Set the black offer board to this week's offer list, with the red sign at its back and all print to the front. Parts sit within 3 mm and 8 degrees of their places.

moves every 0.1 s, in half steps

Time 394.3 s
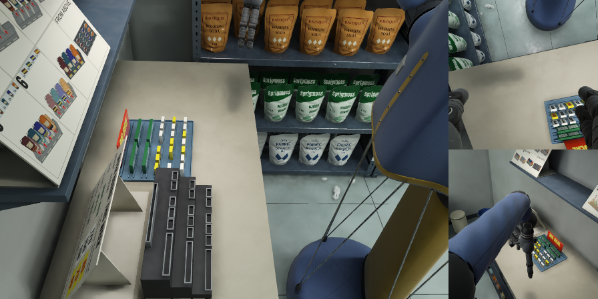C544 R529661573500600500476500403152t500408677i515590678m485590678e613550638

R502498496
B500500502
B500502507
B500503514
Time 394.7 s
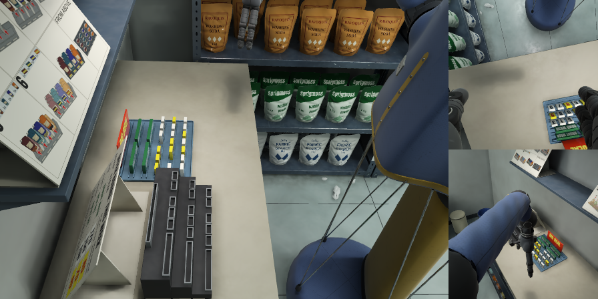C544 R528661571500600500477500403152t500408677i515590678m485590678e612550637

R501496494 B499505522
B499506529
B499508536
B499510543
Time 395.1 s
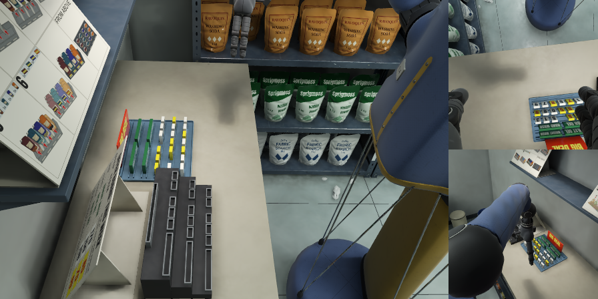C544 R519661554500600500486500401152t500408677i515590678m485590678e598550629

B498511549
B498512555
B498514561
B498515567
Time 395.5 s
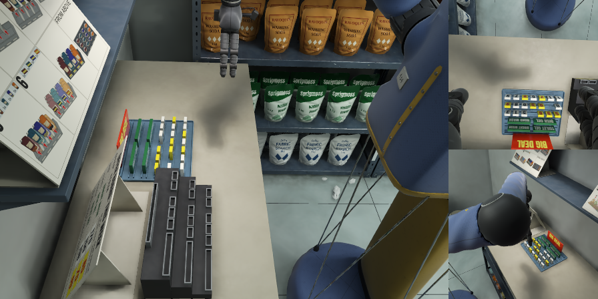C544 R507661523500600500502500400152t500408677i515590678m485590678e573550611

B498516571
B497517575
B497518579
B497518582
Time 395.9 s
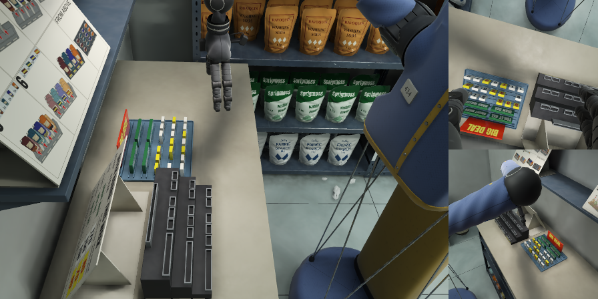C544 R499661478500600500524500403152t500408677i515590678m485590678e545550580

B497519584
B496519586
B496519587
B497519588
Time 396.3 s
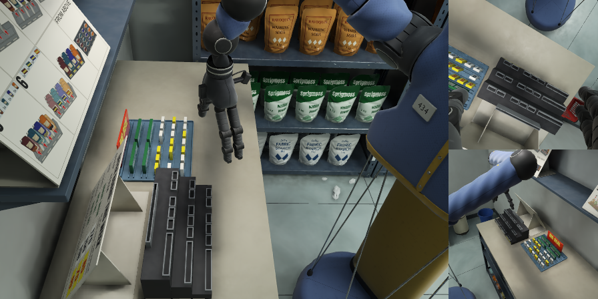C544 R501661428500600500548500412152t500408677i515590678m485590678e521550538

B497520587
B497520587
B497519585
B497518584
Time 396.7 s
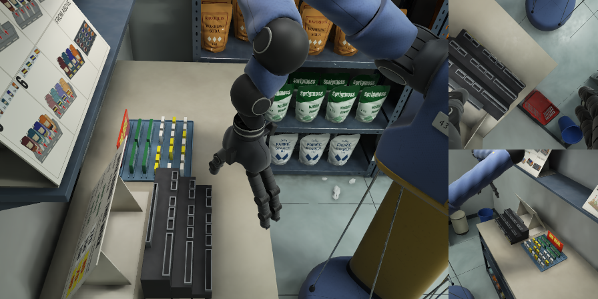C544 R517661379500600500568500427152t500408677i515590678m485590678e508550491

B496518581
B497518577
B497516573
B497515568
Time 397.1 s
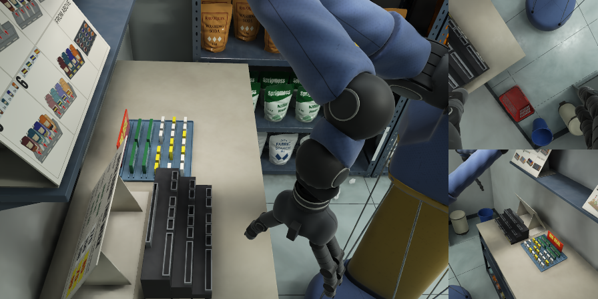C544 R540661341500600500583500444152t500408677i515590678m485590678e507550447

R501498502 B498514564
B498513559
B498512552
B499511547
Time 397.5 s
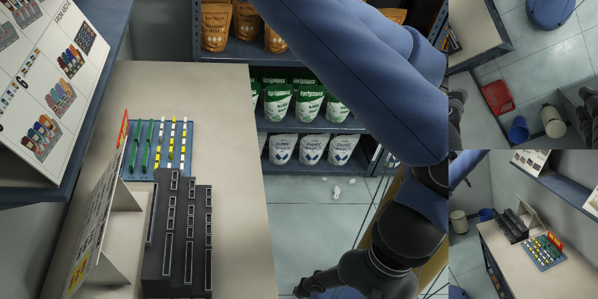C544 R563661316500600500591500458152t500408677i515590678m485590678e513550414

B499509539
B499507534
B499506527
B499504518
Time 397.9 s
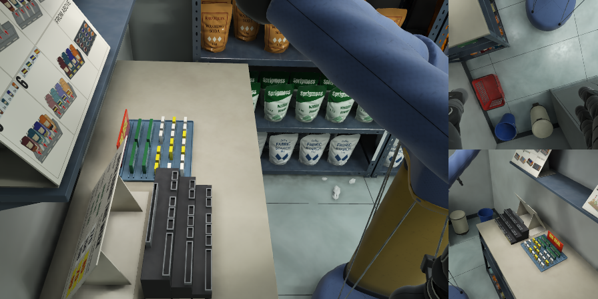C544 R577661304500600500594500467152t500408677i515590678m485590678e519550395

B500502510
hold
hold
hold
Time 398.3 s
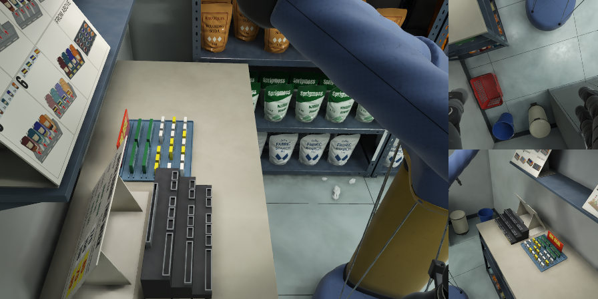C544 R579661302500600500595500468152t500408677i515590678m485590678e520550392

hold
hold
R484498512501498502500t500506500i500494500m500494500e500490517
R460498523504494502500t500512500i500488500m500488500e502478533
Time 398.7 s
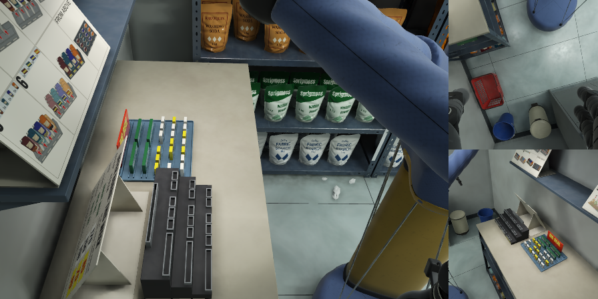C544 R576661304500600501595501469151t500412677i515586679m485586679e521549393

R432496536506492505500t500511500i500489500m500489500
R414496545508488507500t500509499i500490499m500490499e498480547
R405496547512484509500t500507499i500489499m500489499e505472544
R402496549513482510500t500506500i500489500m500489500e519458536
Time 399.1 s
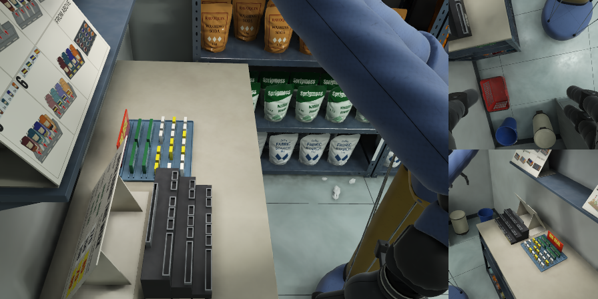C544 R557661313495600507597506478123t500425676i515570678m485570678e521543403

R402496549514482512500t500506500i500488500m500488500e526456525
R400496550515480514500t500507500i500487500m500487500
R401498552516478515500t500508500i500488500m500488500
R400498550516478515500t500508500i500488500m500488500e531462502
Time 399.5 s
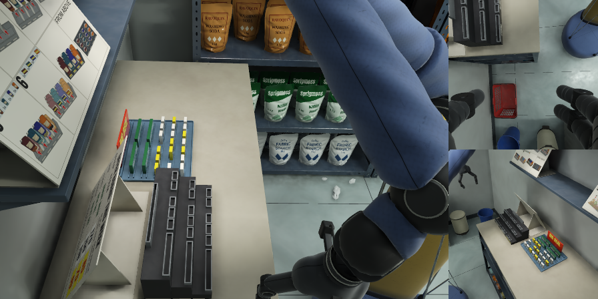C544 R536661324486598516599515494100t500434677i515556678m485556678e524537409

R400498550519478516500t500509500i500488500m500488500e538456494
R403496551519476516500t500509500i500488500m500488500
R405498549519474516500t500510500i500488500m500488500
R400498550519474518500t500510500i500488500m500488500
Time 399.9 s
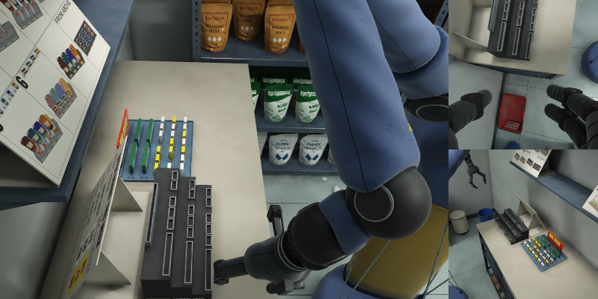C544 R514661334474593525596523514074t500445677i515541678m485541678e530530410

R399500551519474518500t500510500i500488500m500488500
R402502549520472517500t500512500i500488500m500488500
R402502549520472517500t500512500i500488500m500488500
R402502549522472519500t500512500i500488500m500488500
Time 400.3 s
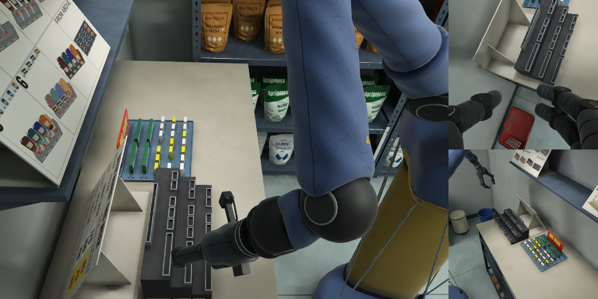C544 R493662345459586531589529536045t500459677i515527678m485527678e531529410

R403504551519472518500t500512500i500495500m500495500
R400504550519472518500t500512500i500495500m500495500
R400506550519474516500t500512500
R402506549519474516500t500502499i500497499m500497499
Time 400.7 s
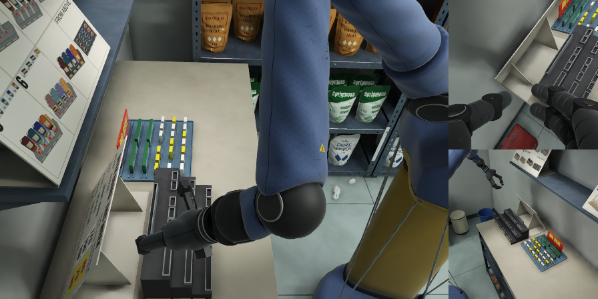C544 R471664356445577534577531556024t500474677i515521678m485521678e529530411

R402508549518474517500t500508497i500492498m500492498
R403508551518474517500t500502500i500499500m500499500
R402508549518474517500t500508499i500496499m500496499e463538528
R402510549516476515500t500500501i500504501m500504501e458544537
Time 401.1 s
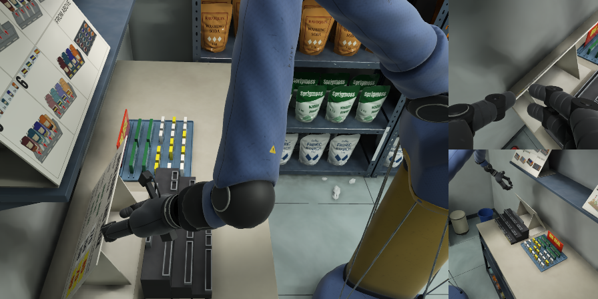C544 R449666366432566532563529572015t500479675i515516677m485516677e525534416

R400514550515478514500t500501501
R402514549514478512500t500499501
R401514547512480513500
R402516546511482512500
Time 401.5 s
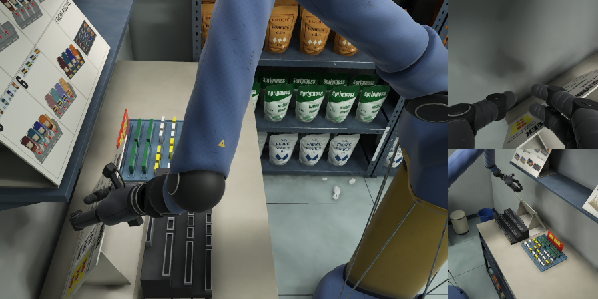C544 R428670376424558528550525583019t500478676i515520678m485520678e519540423

R402518546511484512500
R407520545509486508500
R420518537505490506500
R436514531
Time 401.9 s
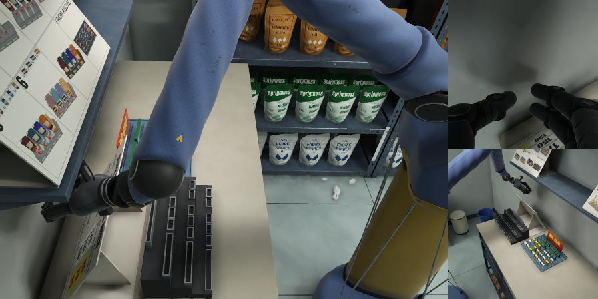C544 R409674385420554526543522588019t500478676i515520678m485520678e514547429

R453510521
R468506514500498503500
R485500506
hold
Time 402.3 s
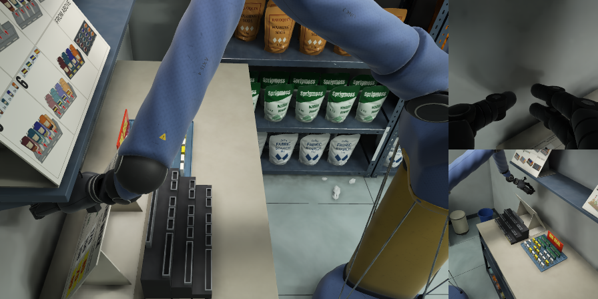C544 R402676387419553525542522588019t500478676i515520678m485520678e512550431

hold
hold
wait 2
R506496501
R507494500
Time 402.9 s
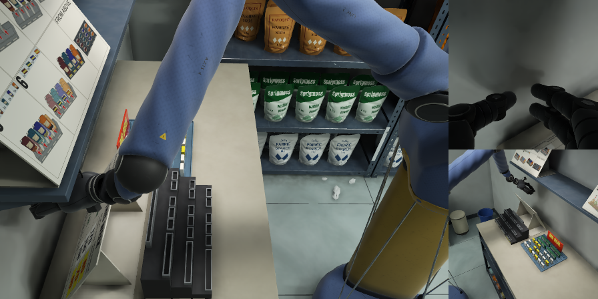C544 R402676387419553525542523588019t500478676i515520678m485520678e512550432

hold
hold
hold
R523490510
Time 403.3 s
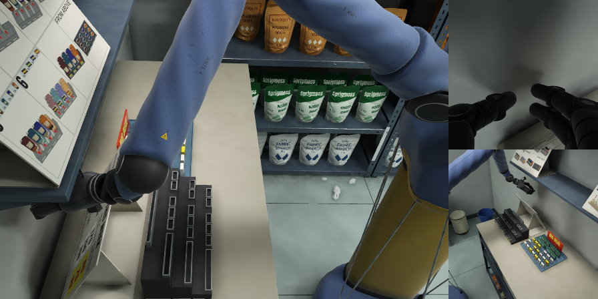C544 R403676387419553525542523588019t500478676i515520678m485520678e512550432

R546482521
R570472533496502498500e519468528
R585466543494506495500e524462539
R594466552491512492500
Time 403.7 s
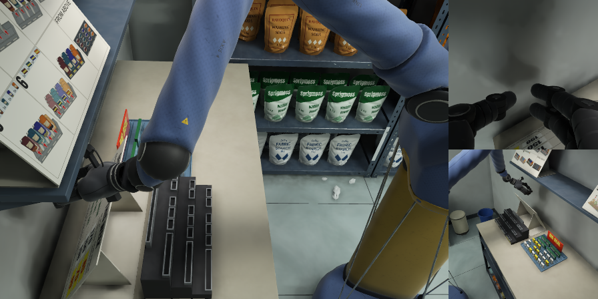C544 R415672393420554524543524587019t500478676i515520678m485520678e517542438

R596472558490516487500
R591478561488520484500
R588484567484522482500
R585490573483524480500
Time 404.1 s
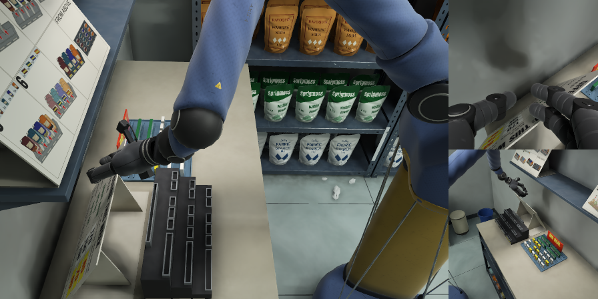C544 R435668405429564528555528578019t500478676i515520678m485520678e525534453

R582494579482524479500
R574500582482526479500e532490589
R568506587480526477500e533494590
R558514587480526477500
